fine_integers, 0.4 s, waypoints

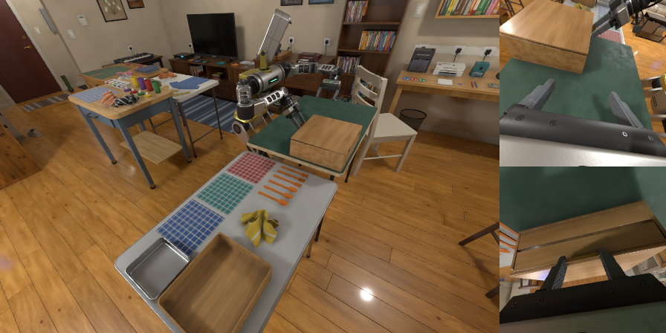R 408 -151 120, 64 4 -76, -6 100 0, 60. L 410 176 171, 5 -82 -58, -100 -7 1, 100. Base. Camera 899 -1179 728, -52 57 -63, 78 63 -7
40831,-15118,12032,-723,24384,287,5985,40955,17610,17082,17082,-15939,8807,9977,0,0,0

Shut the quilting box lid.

40822,-15258,11622,-733,24458,267,4979,40982,17573,17060,17087,-15941,8806,9977,-1,0,0
